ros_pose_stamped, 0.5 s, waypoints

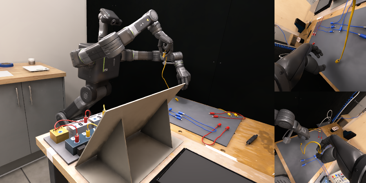R 476 29 1203, -5 17 -98, 95 31 0, 6, tips 16 35 123, 24 55 125, 6 58 125, -10 43 56, -22 42 51. L 581 195 981, 14 14 -98, -68 73 0, 34, tips 15 -22 124, 24 -72 125, 6 -71 125, -10 -40 66, -21 -39 59. Base. Camera 812 -956 1292, -43 85 -32, 88 47 8
right_pose: {position: {x: 0.4759, y: 0.0286, z: 1.2026}, orientation: {x: -0.587, y: -0.805, z: -0.053, w: 0.070}}
right_gripper: {position: 0.0063}
right_thumb: {thumb_x: 0.0157, thumb_y: 0.0350, thumb_z: 0.1235}
right_index: {index_x: 0.0236, index_y: 0.0546, index_z: 0.1246}
right_middle: {middle_x: 0.0061, middle_y: 0.0579, middle_z: 0.1247}
right_ring: {ring_x: -0.0100, ring_y: 0.0428, ring_z: 0.0558}
right_little: {little_x: -0.0219, little_y: 0.0415, little_z: 0.0505}
left_pose: {position: {x: 0.5808, y: 0.1945, z: 0.9808}, orientation: {x: -0.366, y: 0.925, z: 0.037, w: 0.093}}
left_gripper: {position: 0.0339}
left_thumb: {thumb_x: 0.0152, thumb_y: -0.0223, thumb_z: 0.1243}
left_index: {index_x: 0.0239, index_y: -0.0715, index_z: 0.1254}
left_middle: {middle_x: 0.0059, middle_y: -0.0708, middle_z: 0.1255}
left_ring: {ring_x: -0.0101, ring_y: -0.0405, ring_z: 0.0658}
left_little: {little_x: -0.0215, little_y: -0.0395, little_z: 0.0591}
base: {forward: 0.0000, left: 0.0000, turn_left: 0.000}

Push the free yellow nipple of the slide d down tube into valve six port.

right_pose: {position: {x: 0.4745, y: 0.0256, z: 1.2025}, orientation: {x: -0.588, y: -0.804, z: -0.052, w: 0.070}}
right_gripper: {position: 0.0000}
right_thumb: {thumb_x: 0.0157, thumb_y: 0.0414, thumb_z: 0.1215}
right_index: {index_x: 0.0230, index_y: 0.0520, index_z: 0.1236}
right_middle: {middle_x: 0.0059, middle_y: 0.0529, middle_z: 0.1227}
right_ring: {ring_x: -0.0104, ring_y: 0.0423, ring_z: 0.0562}
right_little: {little_x: -0.0214, little_y: 0.0411, little_z: 0.0509}
left_pose: {position: {x: 0.5809, y: 0.1943, z: 0.9818}, orientation: {x: -0.366, y: 0.925, z: 0.040, w: 0.094}}
left_thumb: {thumb_x: 0.0153, thumb_y: -0.0223, thumb_z: 0.1243}
left_index: {index_x: 0.0239, index_y: -0.0717, index_z: 0.1254}
left_middle: {middle_x: 0.0059, middle_y: -0.0709, middle_z: 0.1254}
left_ring: {ring_x: -0.0101, ring_y: -0.0405, ring_z: 0.0660}
left_little: {little_x: -0.0211, little_y: -0.0396, little_z: 0.0589}
